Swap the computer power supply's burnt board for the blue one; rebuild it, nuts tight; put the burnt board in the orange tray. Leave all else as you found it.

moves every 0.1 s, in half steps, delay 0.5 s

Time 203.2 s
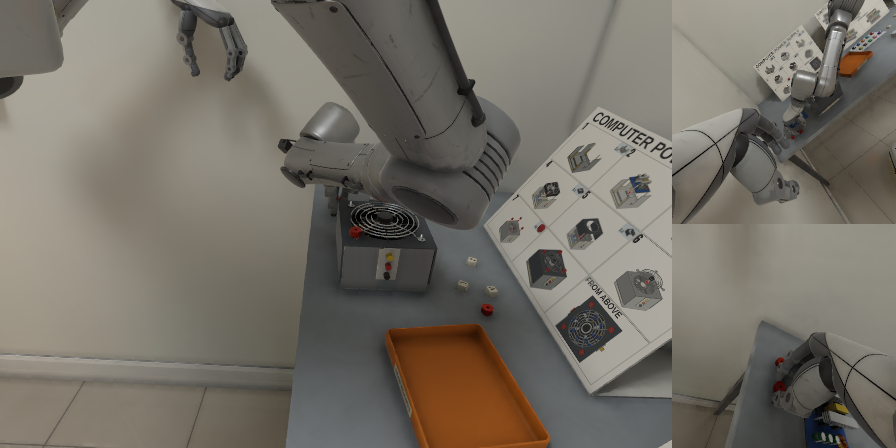C530 R510608446501600504533496594012t516536634i527564636m507563636r489547560e531538338 L447544456500600500401500510049t513482634i525416635m506416635r489416631e356542432

Rr500499505
R500490498i500499500r500498504
R500474498r500499502
R500460498
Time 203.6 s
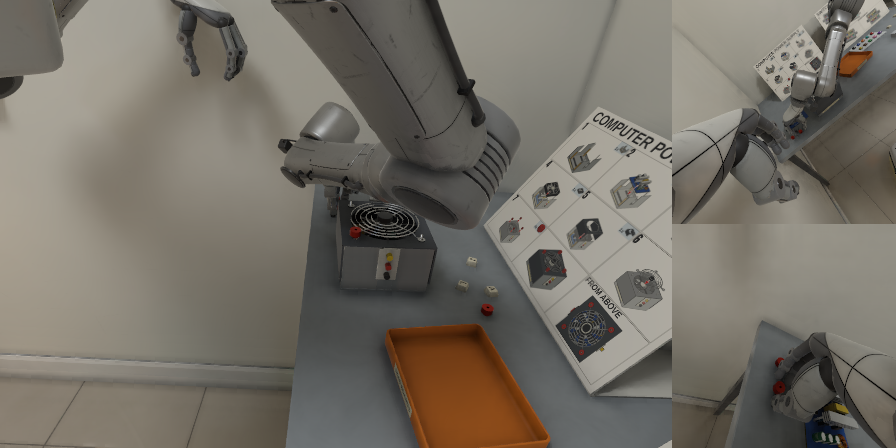C530 R510608446501600504533496594026t515530634i526571635m507572635r489545564e531538338 L447544456500600500401500510049t513482634i525416635m506416635r489416631e356542432

R500454498
R500446498
R500436498e524472509
R500422498e530464511
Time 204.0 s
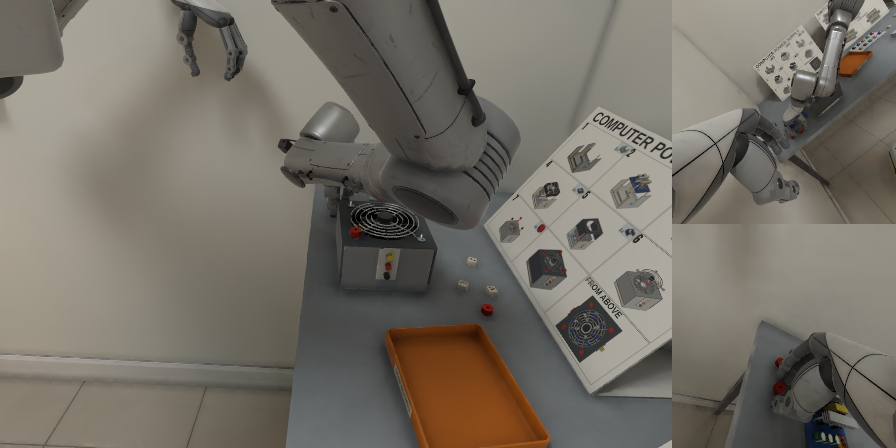C530 R510607446501600504533496594025t515530634i526572635m507571635r489544570e531538338 L447544456500600500401500510049t513482634i525416635m506416635r489416631e356542432

R500408498e531460513
R500408498e527460513
R500418498e521464513
R500436496e516470513
